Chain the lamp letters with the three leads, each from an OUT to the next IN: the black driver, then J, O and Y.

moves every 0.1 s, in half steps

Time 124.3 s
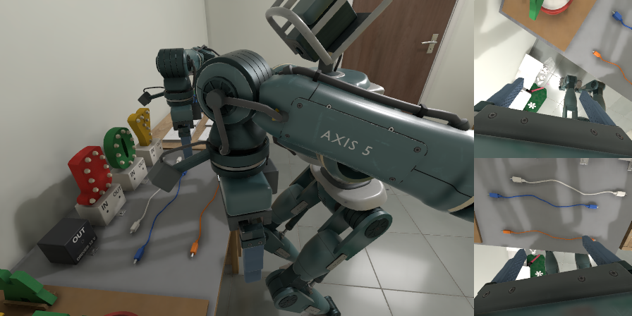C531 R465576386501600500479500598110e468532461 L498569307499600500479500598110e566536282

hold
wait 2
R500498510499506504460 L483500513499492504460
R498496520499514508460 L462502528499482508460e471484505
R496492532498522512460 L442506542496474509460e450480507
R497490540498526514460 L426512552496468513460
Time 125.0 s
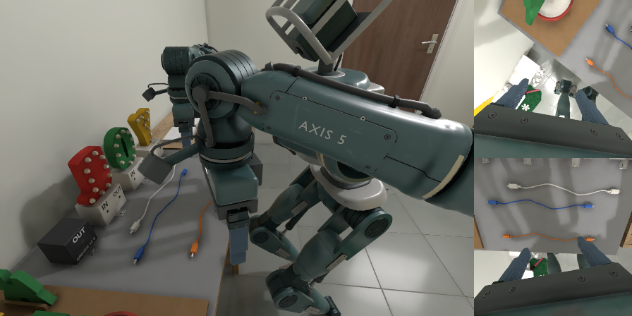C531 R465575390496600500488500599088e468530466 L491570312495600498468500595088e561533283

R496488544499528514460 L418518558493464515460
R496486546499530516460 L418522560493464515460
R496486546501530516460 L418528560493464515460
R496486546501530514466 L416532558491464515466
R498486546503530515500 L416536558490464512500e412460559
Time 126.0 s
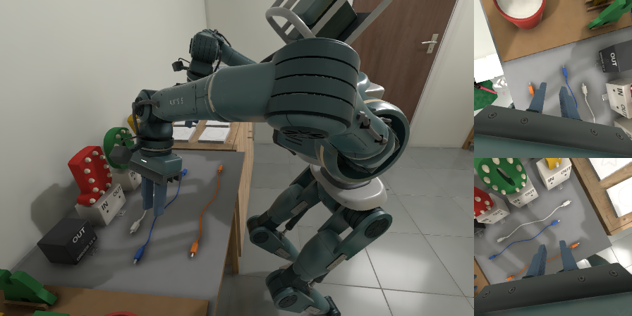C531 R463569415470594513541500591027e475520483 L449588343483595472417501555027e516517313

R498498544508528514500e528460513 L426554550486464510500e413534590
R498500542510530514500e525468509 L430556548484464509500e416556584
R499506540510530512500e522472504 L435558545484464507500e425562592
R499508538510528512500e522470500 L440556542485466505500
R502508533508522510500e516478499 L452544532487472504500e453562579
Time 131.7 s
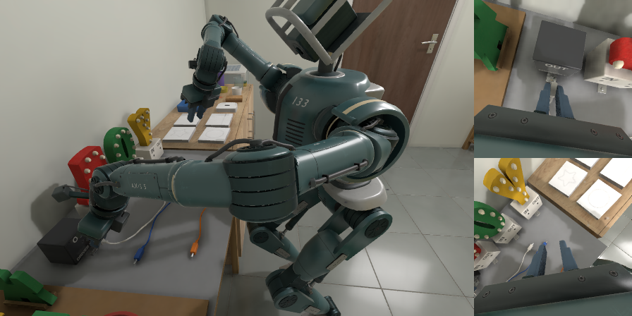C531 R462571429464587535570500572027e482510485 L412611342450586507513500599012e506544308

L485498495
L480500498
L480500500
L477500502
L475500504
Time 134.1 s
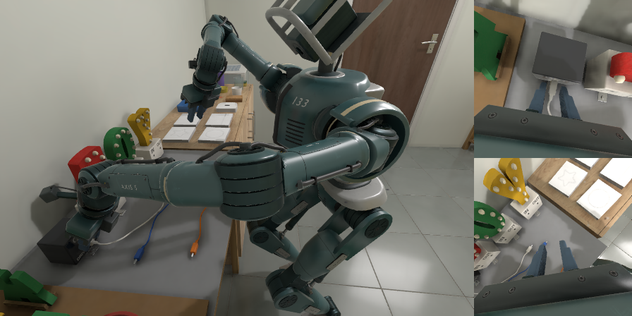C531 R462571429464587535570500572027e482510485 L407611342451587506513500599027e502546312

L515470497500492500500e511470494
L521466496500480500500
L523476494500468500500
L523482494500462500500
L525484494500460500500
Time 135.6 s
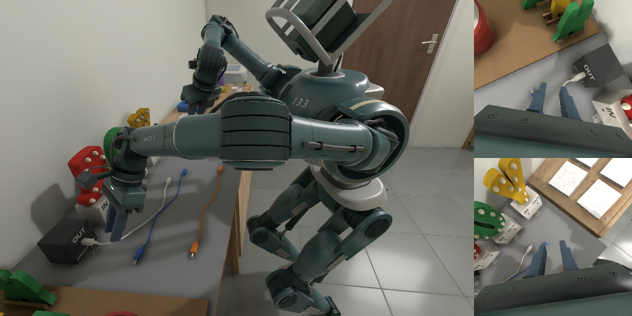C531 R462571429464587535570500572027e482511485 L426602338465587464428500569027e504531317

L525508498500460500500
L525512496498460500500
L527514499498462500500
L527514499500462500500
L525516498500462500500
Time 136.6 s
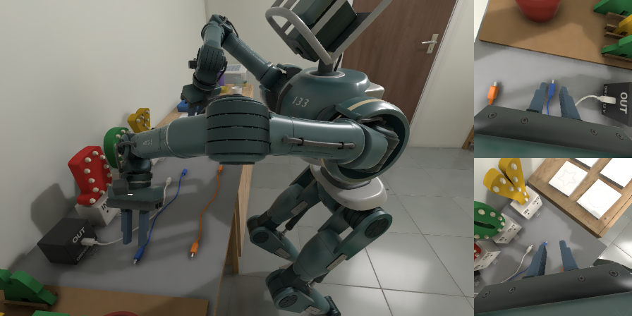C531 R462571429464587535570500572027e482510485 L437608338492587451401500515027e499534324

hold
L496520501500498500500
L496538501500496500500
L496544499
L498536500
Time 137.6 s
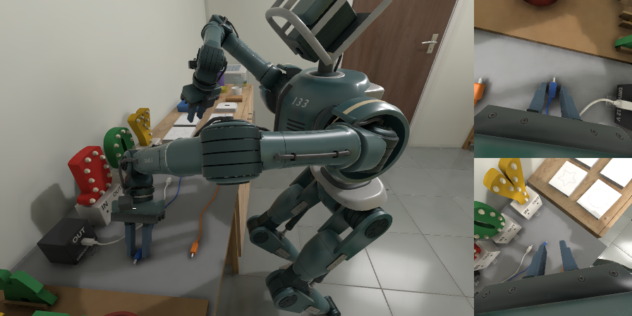C531 R462571429464587535570500572027e482511485 L436618338493587451401500513027e496542323

L500500500500500500473
hold
hold
hold
hold
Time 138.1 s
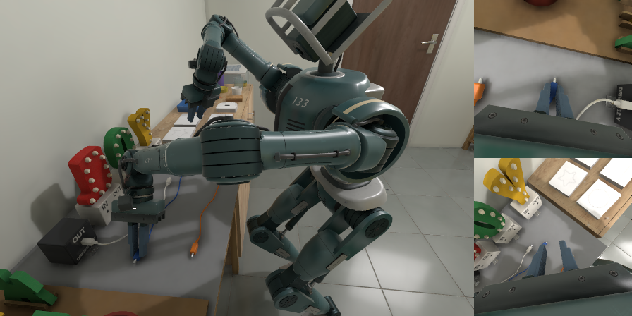C531 R462571429464587535570500572027e482511485 L436618338493587451401500513012e496542323

hold
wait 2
L508484501500508500500
R498500500 L515466505500516500500
R491502492500508500500 L531450508500524502500
R480506486500518500500 L549446511500530500500
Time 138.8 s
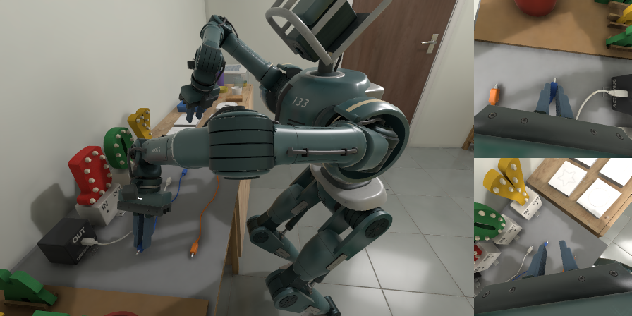C531 R461571428466587536573500569027e482511484 L441610339486587452404499527012e500537319

R470514476500526500500 L565448514500532500500
R463522471500532500500 L572454517500534500500e550454460
R457534468500536500500 L580462518500534498500
R455544468500536500500 L586470520498532498500
R457556468500536500500 L588478520498532498500
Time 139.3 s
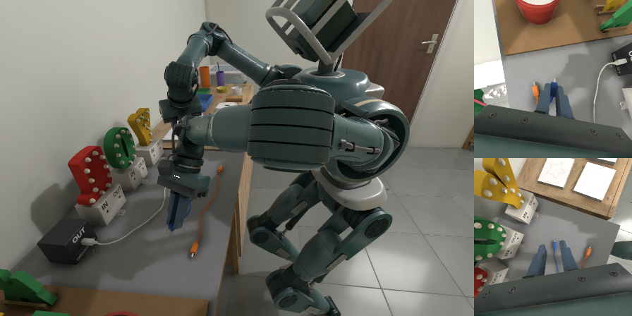C531 R450580421479587545590500543027e476515470 L462600344472586458416500555012e513526308

R457562468500534500500 L586484520500532500500e546484470
R459570468500534502500 L568492516500526498500e537486476
R461574469500536502500 L547498510500518498500e525492484
R461580469498536500500 L523500506500510498500
R465580471498534500500
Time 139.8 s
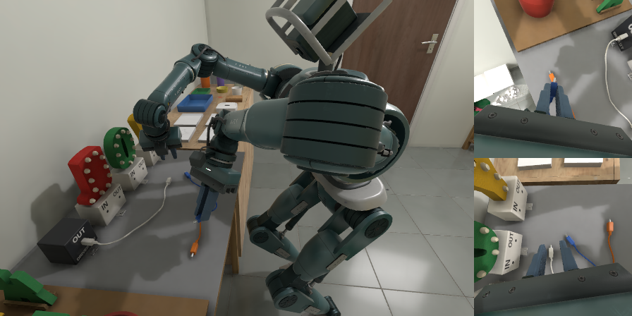C531 R440599412495587550599499511027e470530454 L475598347465587464428500569012e522523302

R473568479500528502500 L502500500
R482548485500520502500
R491526492
hold
hold
R500498500500500500500
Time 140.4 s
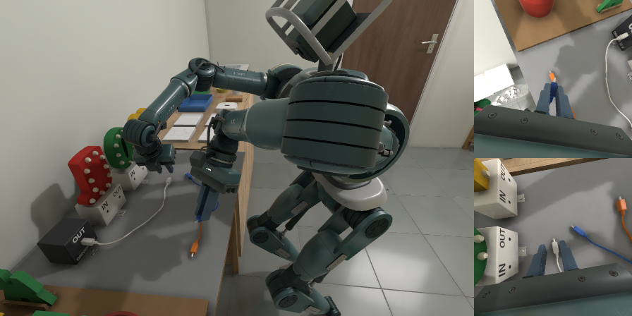C531 R437608409500587550600500499027e468539447 L475598347466587464428500569012e522523302

hold
hold
R500524500
R502544500
R502548500
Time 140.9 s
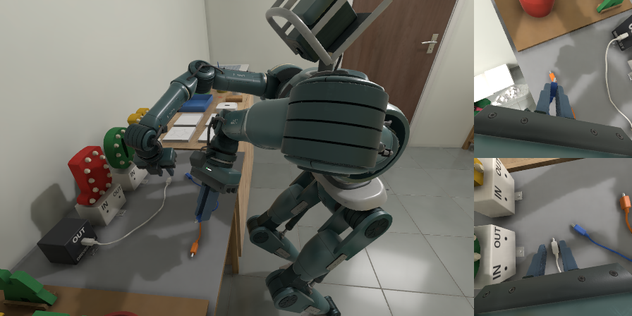C531 R437612409500587550600500499027e468542447 L475598347466587464428500569012e522523302

R500538500
R500526500
R500516500
R500508500
hold
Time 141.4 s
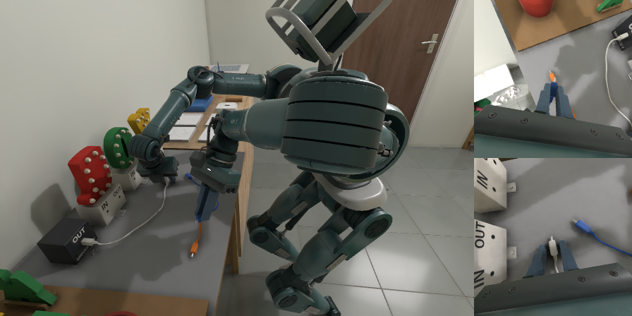C531 R437619409500587550600500499027e467545446 L475598347466587464428500569012e522523302

hold
R500500500500500500473
hold
hold
hold
hold
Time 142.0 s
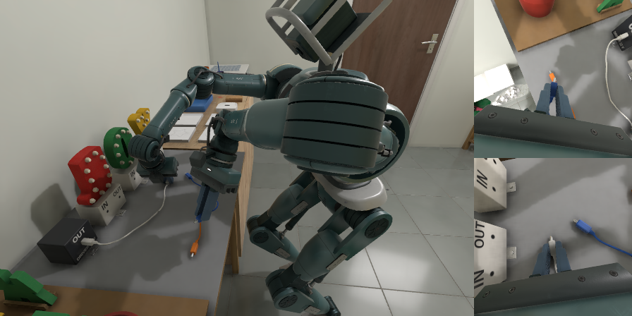C531 R437619409500587550600500499012e467545446 L475598347466587464428500569012e522523302

hold
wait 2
R499490496500492500500
R496478491500484500500
R491468480500474500500e510474490 L500500500
R488464474500466500500
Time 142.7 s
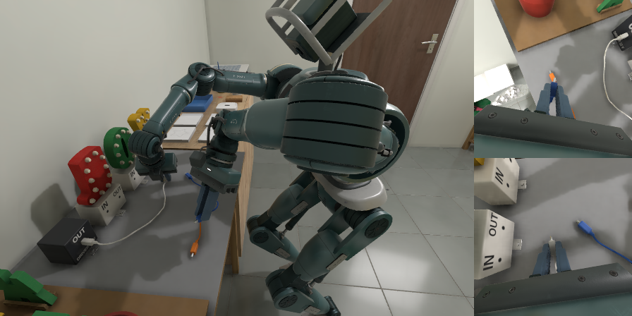C531 R436615407495587550599500510012e468542445 L475598347466587464428500569012e522523302

R486464467500460500500
R485468461500460500500
R483474456500460500500
R482478454500462500500
R483482450500462500500
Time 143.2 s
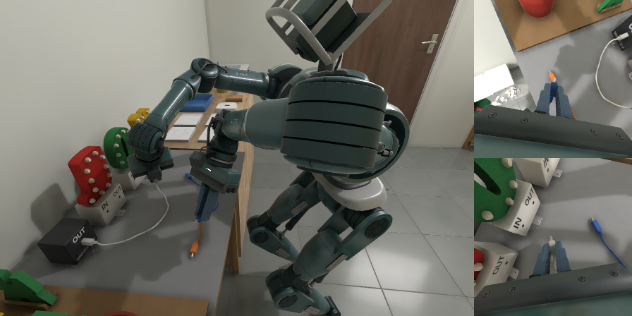C531 R431607396476587544588500548012e471539440 L475598347466587464428500569012e522523302

R483488448500460502500
R483494448500460502500
R481498448500460500500
R479502447500460500500
R479504445500460500500
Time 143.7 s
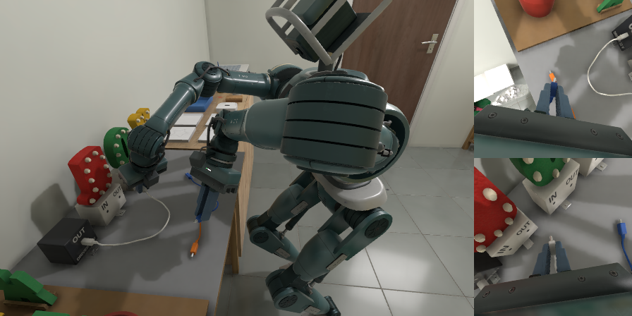C531 R426605382462586532564500577012e474540433 L475598347466587464428500569012e522523302

R479506447500462500500
R476510451500462500500
R476512455500460500500
R475514459498460500500
R474516463498460500500
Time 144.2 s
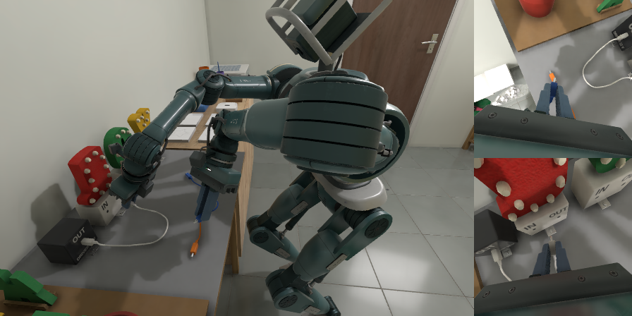C531 R421608370454587518536500593012e476545428 L475598347466587464428500569012e522523302

R473518467500462502500
R480516476500470502500
R484510485500478500500
hold
R498502500
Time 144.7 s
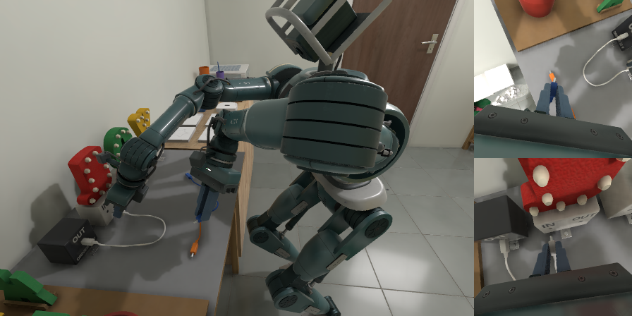C531 R416611365451587507513500599012e475548428 L475598347466587464428500569012e522523302

hold
hold
R489502504
R480504509
R478504508
R479500506
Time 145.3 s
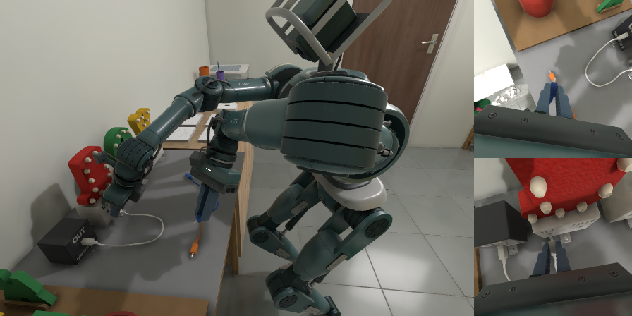C531 R413612366451587507513500599012e475550428 L475598347466587464428500569012e522523302

R477500502
R471500505
R464502506
R464504508
R470504507
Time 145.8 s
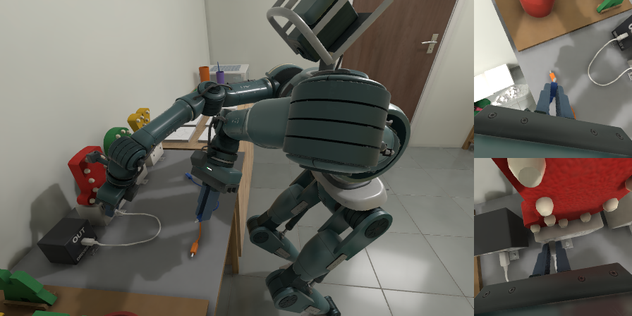C531 R410611366452588507513499599012e477553425 L476598347465587464428500569012e522523302

R472504507
R487504506
R499502504497500504500
R504502503
hold
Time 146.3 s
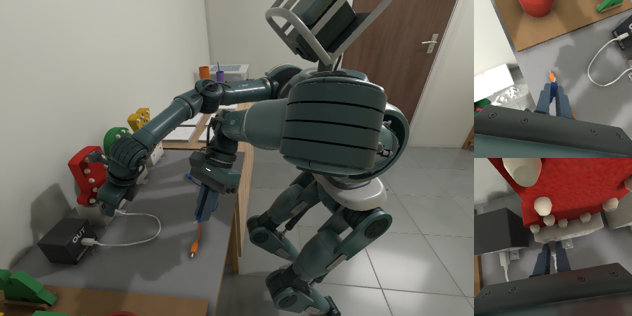C531 R410612366451587506512501599012e475551427 L475598347466587464428500569012e522523302

hold
R502502502502502498515
hold
hold
hold
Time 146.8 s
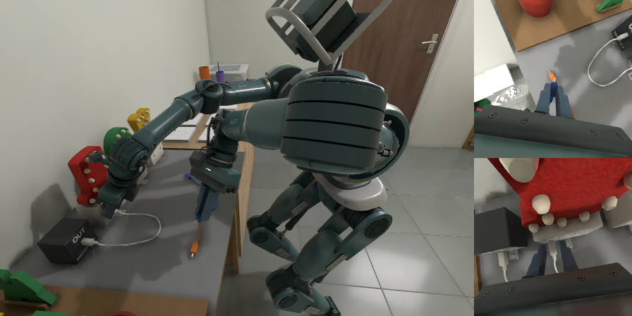C531 R410612366452587506513500599027e475552427 L475598347466587464428500569012e522523302

hold
hold
R508484503500502500500
R517466509500508500500
R525458529500520500500
R530462548500530500500
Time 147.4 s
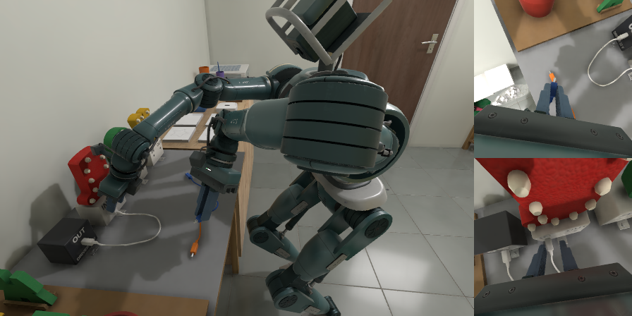C531 R414606369452587510520500598027e474546430 L475598347466587464428500569012e522523302

R529464566500536500500
R529466574500538500500
R530466583500538500500e492448557
R531468589500538500500e495446562 L498500502500502500500
R531468597500538500500 L482500511500508500500
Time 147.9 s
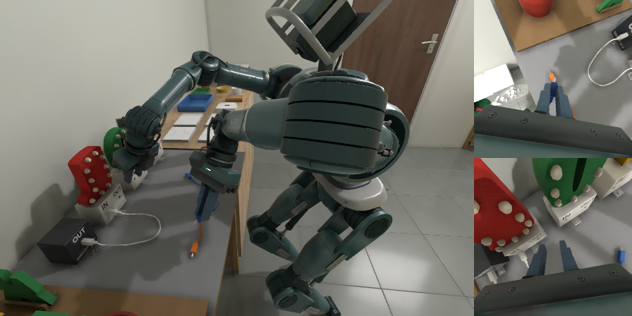C531 R420598387456587524548500588027e472532444 L475598347466587464428500569012e522523302

R533470601500538498500 L464500522500516500500
R530474605500536498500 L441500536500526500500
R530476605500536500500 L427502546500534500500
R530478605502538500500 L420508551500536500500
R530480603502538498500 L419510553502536502500
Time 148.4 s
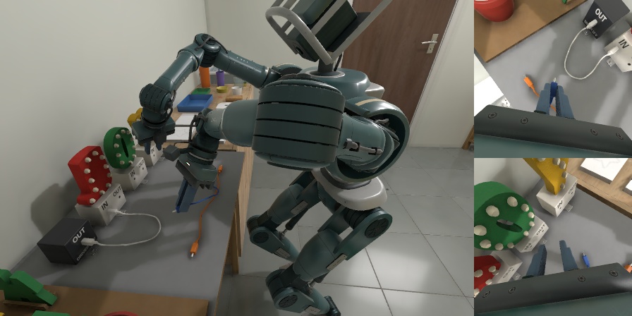C531 R429590416467587538577501564027e472523465 L459599357458587473446501584012e514525308

R529482601500538498500e514476570 L419512553502536502500e463514534
R527486596500538498500 L419516553502536500500e463516536
R526488590500538500500 L419518553500536500500e463522534
R526492582500536498500 L420522551500538500500e464528532
R521494563500530498500 L422524547502538500500e466532530
